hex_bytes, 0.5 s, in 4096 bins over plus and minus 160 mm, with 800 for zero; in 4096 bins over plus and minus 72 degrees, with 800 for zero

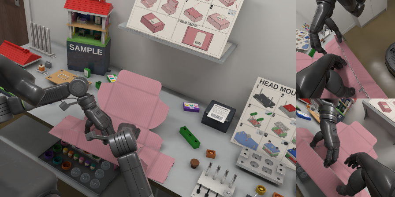R 0 726 723, 2 96 28, 10 -28 96, 68, tips 14 6 124, 21 89 125, 4 89 126, -12 89 122, -27 88 110. L -102 776 782, -2 100 -5, -88 0 48, 71, tips 15 -5 124, 21 -91 126, 3 -90 124, -12 -92 122, -28 -93 108. Base. Camera 793, 7 58 81, 99 -13 0

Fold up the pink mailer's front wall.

8D67C285991481F8F426A7FF7598097FF8658008008658008008648007FE8537DE8008008008008008003ED800800800800800800800800800800800800800800800800800800
